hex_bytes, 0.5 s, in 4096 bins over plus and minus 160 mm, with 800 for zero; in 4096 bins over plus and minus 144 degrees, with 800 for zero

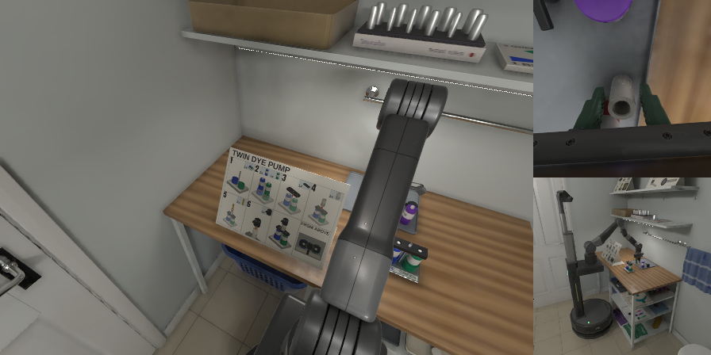R 435 740 612, 0 100 0, -31 0 -95, 42. Base. Head 29 43. Camera 781, 0 68 73, 100 0 0

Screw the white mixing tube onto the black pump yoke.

82C8626BC7FD7FF7C7E49800800800800800
